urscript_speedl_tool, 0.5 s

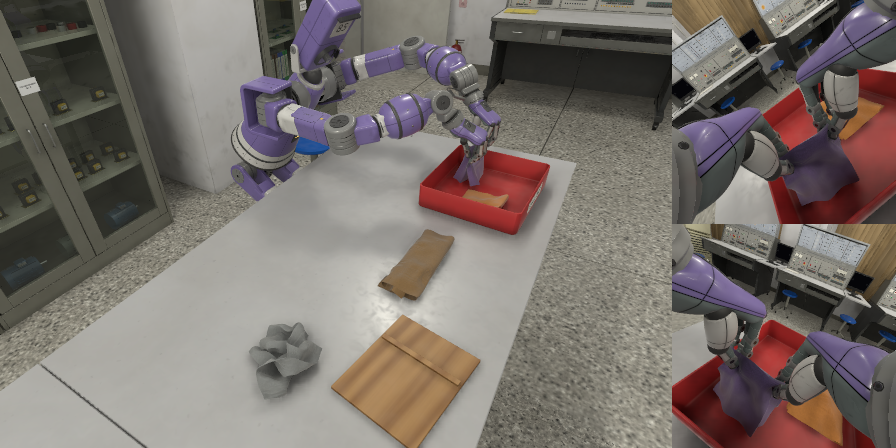R 405 629 1219, 15 96 23, 90 -4 -43, 1, tips 16 35 125, 21 50 126, 4 51 125, -13 47 122. L 450 629 1286, -3 100 -7, -72 3 69, 0, tips 14 -36 125, 21 -50 126, 4 -51 126, -13 -47 122. Base. Camera 1543, -2 59 81, 100 4 0

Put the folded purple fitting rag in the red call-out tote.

speedl(in_tool([-0.022, 0.056, 0.045, -0.08, 0.01, -0.02]), a=5) # right
rq_move(255) # right
set_thumb([0.000, 0.000, 0.000]) # right
set_index([0.000, 0.000, 0.000]) # right
set_middle([0.000, 0.000, 0.000]) # right
set_ring([0.000, 0.000, 0.000]) # right
speedl(in_tool([-0.013, -0.057, 0.049, 0.09, 0.00, 0.01]), a=5) # left
rq_move(255) # left
set_thumb([0.000, 0.000, 0.000]) # left
set_index([0.000, 0.000, 0.000]) # left
set_middle([0.000, 0.000, 0.000]) # left
set_ring([0.000, 0.000, 0.000]) # left
set_base([0.000, 0.000, 0.000])
